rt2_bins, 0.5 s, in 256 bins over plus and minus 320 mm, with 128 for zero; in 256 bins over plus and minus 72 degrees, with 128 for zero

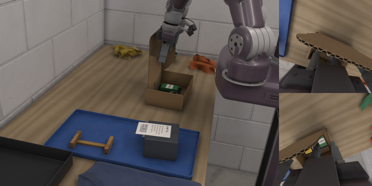R 383 -285 1001, 15 -5 -99, -25 -97 2, 34. L 386 -131 1000, 15 5 -99, 21 -98 -2, 34. Base. Camera 115 1181 1476, 24 -87 -44, -95 -29 6

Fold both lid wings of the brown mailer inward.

0 127 111 156 132 136 154 193 125 157 143 115 130 73 145 128 128 128
